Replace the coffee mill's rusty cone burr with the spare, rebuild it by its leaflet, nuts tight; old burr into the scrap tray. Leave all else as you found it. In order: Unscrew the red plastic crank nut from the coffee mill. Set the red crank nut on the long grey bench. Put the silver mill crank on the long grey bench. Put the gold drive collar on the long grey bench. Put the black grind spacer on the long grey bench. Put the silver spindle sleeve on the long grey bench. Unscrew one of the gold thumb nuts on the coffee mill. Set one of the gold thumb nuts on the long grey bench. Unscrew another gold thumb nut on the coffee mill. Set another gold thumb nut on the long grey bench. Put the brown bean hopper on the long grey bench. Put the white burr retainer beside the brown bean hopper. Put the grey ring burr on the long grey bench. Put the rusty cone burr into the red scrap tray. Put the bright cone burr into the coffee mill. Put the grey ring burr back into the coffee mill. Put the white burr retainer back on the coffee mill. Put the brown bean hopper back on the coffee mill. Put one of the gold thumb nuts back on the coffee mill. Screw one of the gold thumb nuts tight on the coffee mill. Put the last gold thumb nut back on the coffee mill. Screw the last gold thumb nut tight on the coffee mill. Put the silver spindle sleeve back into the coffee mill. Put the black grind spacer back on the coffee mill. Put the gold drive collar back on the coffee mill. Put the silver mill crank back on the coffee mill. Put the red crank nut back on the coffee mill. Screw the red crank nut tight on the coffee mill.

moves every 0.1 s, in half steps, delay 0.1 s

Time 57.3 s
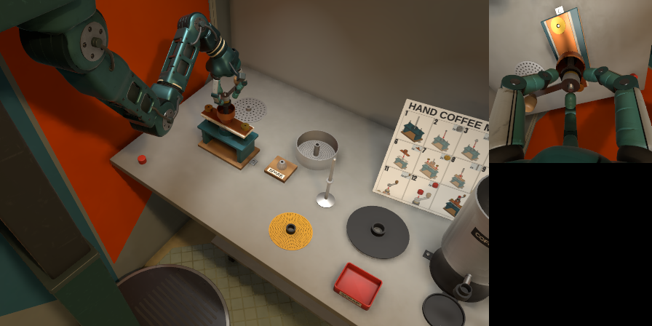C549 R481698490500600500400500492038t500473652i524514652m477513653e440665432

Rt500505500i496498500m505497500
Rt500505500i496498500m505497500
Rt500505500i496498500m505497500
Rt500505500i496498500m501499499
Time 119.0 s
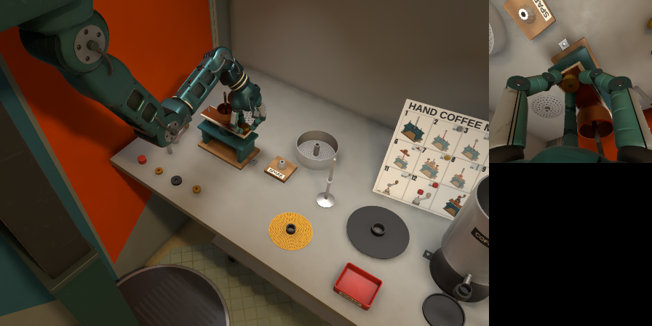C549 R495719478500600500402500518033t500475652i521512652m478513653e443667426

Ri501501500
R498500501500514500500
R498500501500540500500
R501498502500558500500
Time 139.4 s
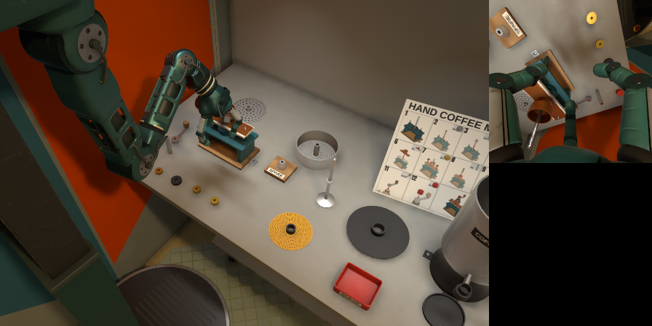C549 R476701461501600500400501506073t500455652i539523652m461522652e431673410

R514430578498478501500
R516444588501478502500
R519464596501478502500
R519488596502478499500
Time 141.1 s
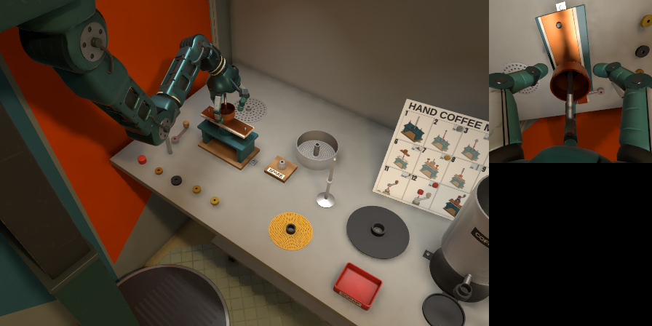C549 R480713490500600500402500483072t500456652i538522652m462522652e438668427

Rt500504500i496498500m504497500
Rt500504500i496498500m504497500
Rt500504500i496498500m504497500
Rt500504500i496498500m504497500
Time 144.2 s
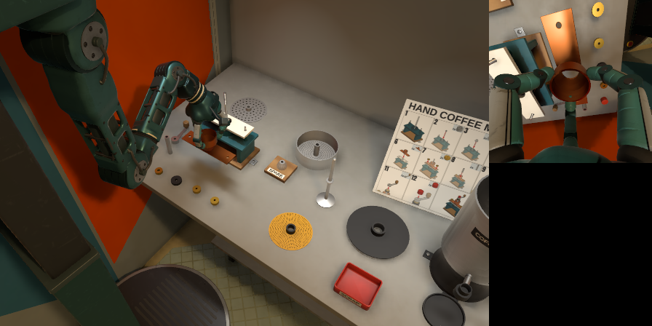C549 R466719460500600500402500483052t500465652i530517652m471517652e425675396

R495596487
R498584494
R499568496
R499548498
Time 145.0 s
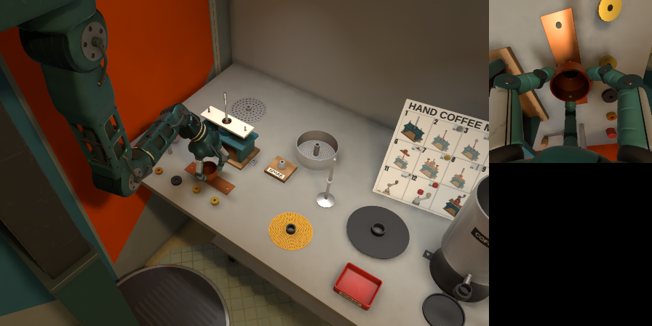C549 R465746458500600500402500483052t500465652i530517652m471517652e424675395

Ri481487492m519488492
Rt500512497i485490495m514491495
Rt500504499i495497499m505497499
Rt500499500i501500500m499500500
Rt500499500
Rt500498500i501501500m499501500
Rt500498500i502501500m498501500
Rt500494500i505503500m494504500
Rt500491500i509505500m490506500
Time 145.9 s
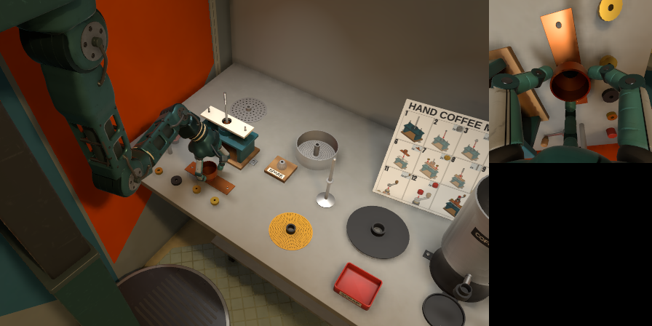C549 R465746458500600500402500483059t500462652i533519652m468518652e424675395

Ri507504500
hold
hold
hold
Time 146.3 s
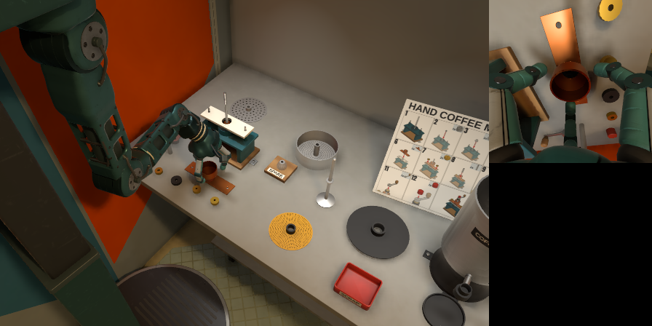C549 R465746458500600500402500483077t500453652i540523652m459523652e424675395

R500496500500502500500
R501478502500516500500
R503458503500530500500
R508450505500538500500
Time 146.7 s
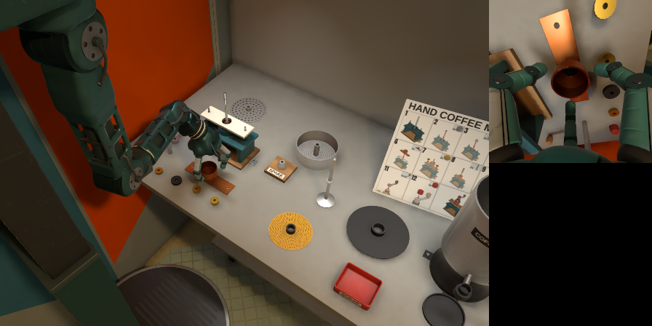C549 R465741458500600500400500494077t500453652i540523652m459524652e424675396

R515450505500538500500
R521454509500538500500
R526456512498538501500
R528456513498538501500
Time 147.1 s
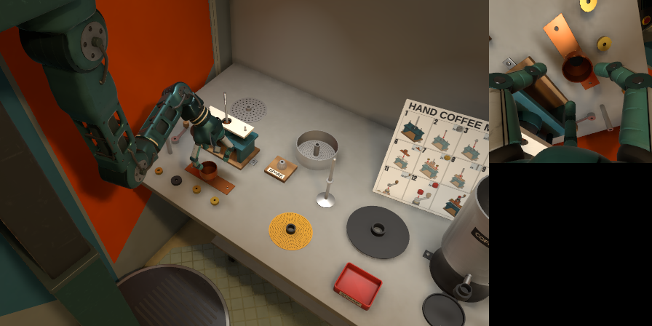C549 R470730460500600501403500523077t500453652i540523652m459524652e427674403

R531458514498538501500
R529460515500538500500
R530462518500538500500
R535466525498534501500
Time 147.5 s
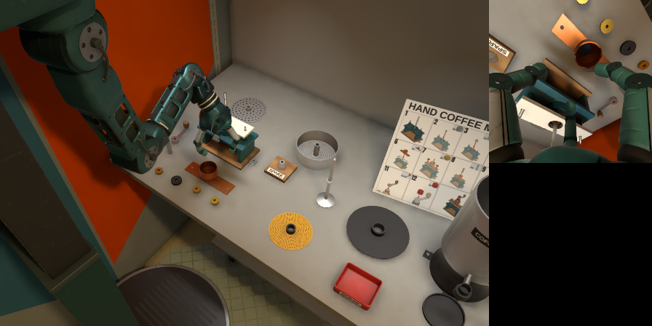C549 R476722463500600501414500551077t500453652i540523652m459524652e433673413

R543470535498528501500
R555480554500516500500
R560490569
R551504562
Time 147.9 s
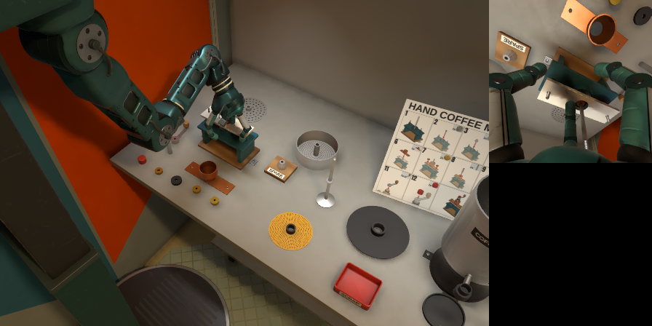C549 R487717475500600500421500562077t500453652i540523652m459524652e442667428

R534518545
R517530523
R507534506
R500524500
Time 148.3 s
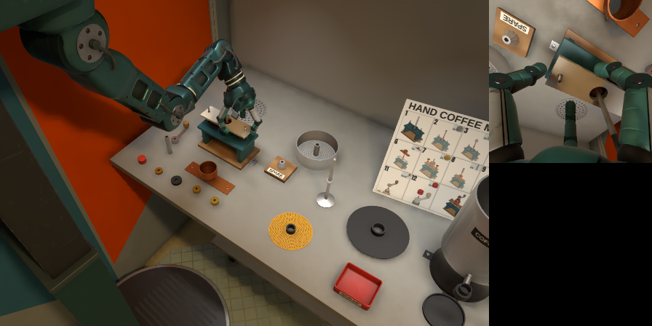C549 R492723481500600500421500562077t500453652i540523652m459524652e446663434

hold
R500502500
hold
Rt500503500i498499500m502499500
Rt500505500i496498500m504498500
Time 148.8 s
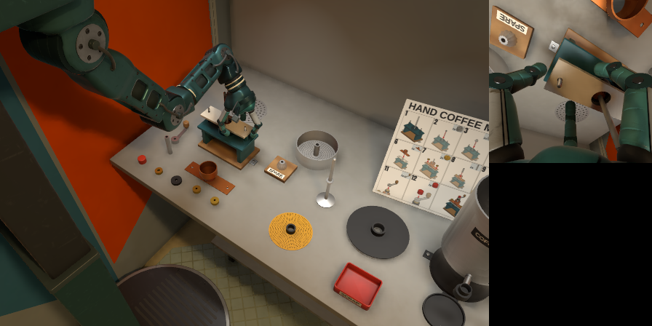C549 R492724481500600500421500562076t500454652i540523652m459524652e446663434

Rm504498500
Rt500505500i496498500m504498500
Rt500504500i496498500m504497500
Rt500504500i496498500m504497500
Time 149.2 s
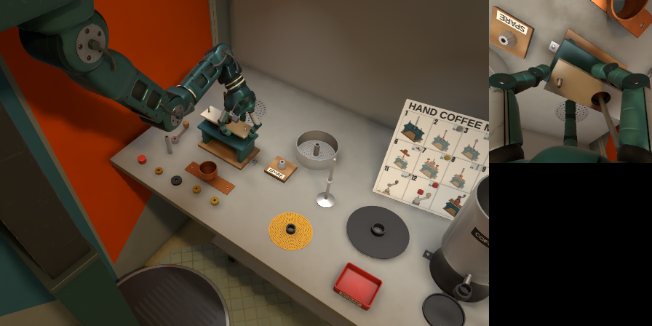C549 R492724481500600500421500562065t500460652i536521652m464521653e446663434

Rt500504500i496498500m504497500
Rt500499500i500500501m504497500
Rt500505499i492496498m508495498
Rt500513497i483490495m516491495
R500498500t500519494i476486490m522487491
R500488500i478487491
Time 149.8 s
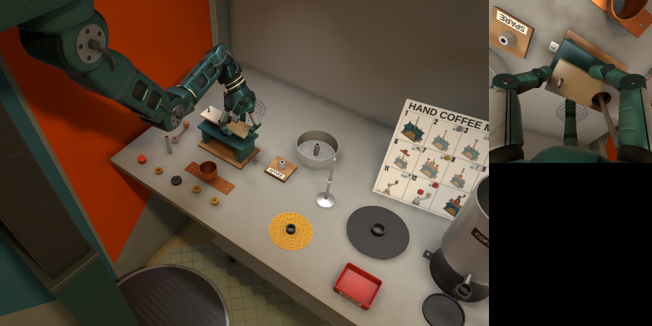C549 R492724481500600500421500562058t500464652i533519652m468519652e446663434

R498478501t500516495
R498474501
R499472503500498500500
R502468506500492500500
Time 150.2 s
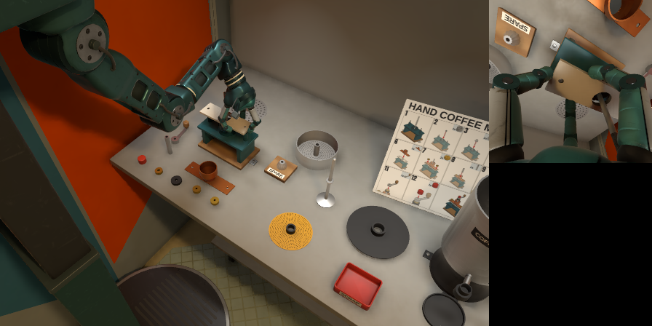C549 R492719481500600500421500561057t500464652i533519652m468519652e446663434

R504466509500484500500
R505464513500474500500
R507462514500466500500
R510460515500462500500
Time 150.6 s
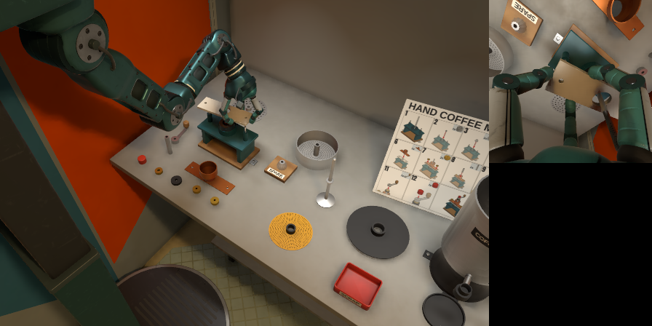C549 R493711484500600500411500546057t500464652i533519652m468519652e446663434

R508458516500462500500
R506456517500464500500
R504454518501464502500
R504452518501462502500
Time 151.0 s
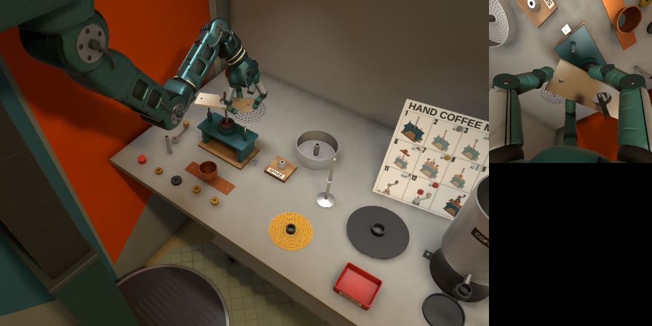C549 R495701487500600500402500519057t500464652i533519652m468519652e446662435

R504452516500462500500
R501452515500464500500
R496456506500468500500
R482472468
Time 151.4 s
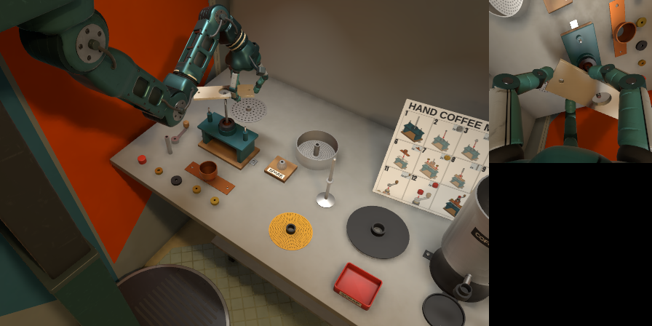C549 R495691490500600500400500491057t500464652i533519652m468519652e447661437

R464494428501502502500
R457514409501512502500
R459528408500516500500
R465550423500524500500
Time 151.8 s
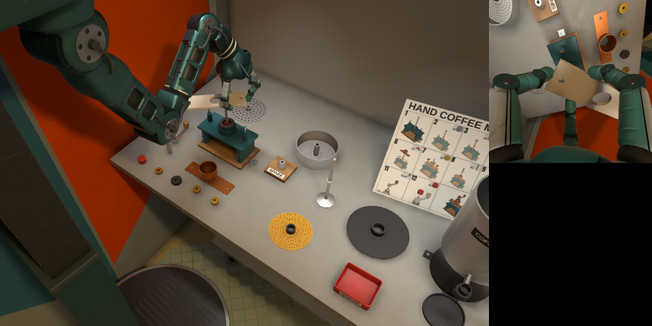C549 R487693473500600501400500497057t500464652i533519652m468519652e440669423

R472570438500534500500
R478584448498536501500
R482592453499536503500
R483592455499538503500
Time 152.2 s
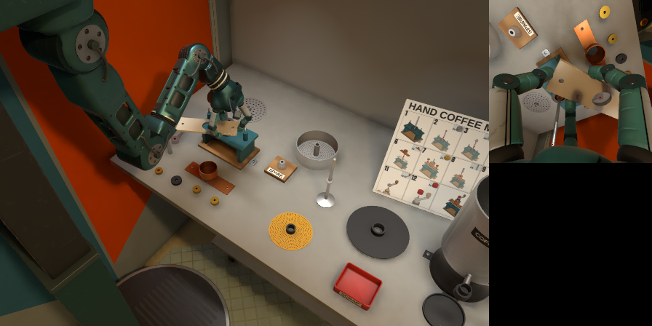C549 R482711460500600501403500523057t500464652i533519652m468519652e433673410

R484590457498536501500i478488492m522489492
R484588463499530498500m522489492
R487586471500524500500m522489492
R493576481500514500500m522489491
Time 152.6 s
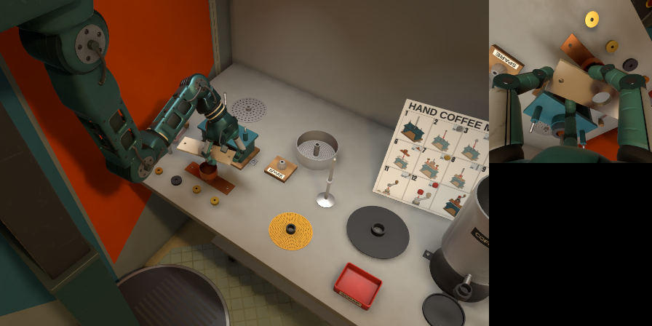C549 R479730452500600500411500545057t500464652i533519652m468519652e429674403

R496562491500506500500m522489491
R499548496m522489492
R499532498i478488491m522489492
R500516500i478488491m522489492
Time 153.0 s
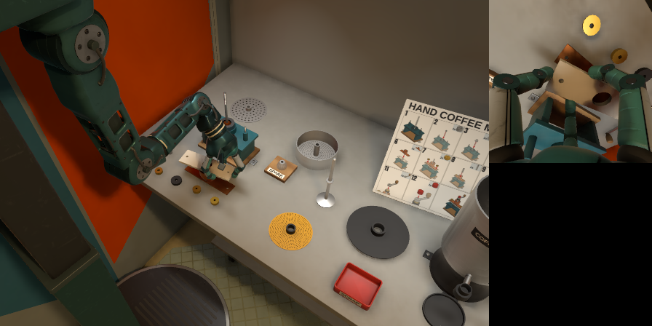C549 R478742451500600500412500547057t500464652i533519652m468519652e429674403

Ri478488491m522489492
Ri478488492m522489492
Ri478488492m522489492
Rt500511497i483491495m517492495
Rt500504499i494497499m506497499
Rt500499500i501500500m499500500
Rt500499500
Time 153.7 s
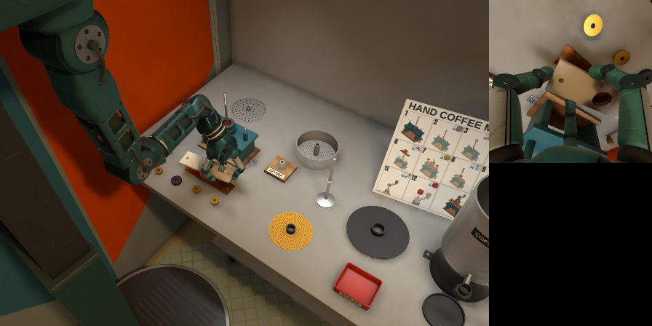C549 R478742451500600500412500547061t500462652i534520652m466520652e429674403

Rt500499500i501501500m499501500
Rt500498500i501501500m499501500
Rt500494500i504503500m496503500
Rt500494500i505503500m495503500
Ri503502500m496502500
Rt500498500
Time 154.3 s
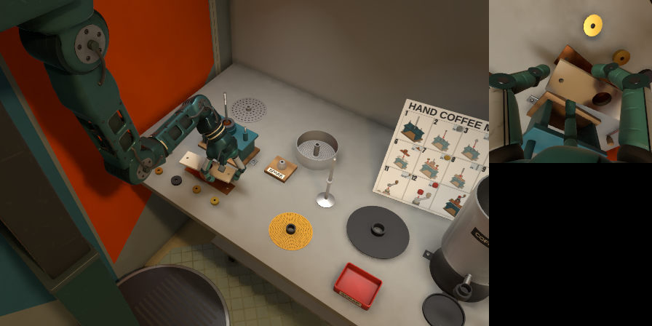C549 R478742451500600500412500547072t500457652i539522652m462522652e429674403

R498496501502498499500
R498472505506490493500
R492446514510482488500
R483442534513478484500
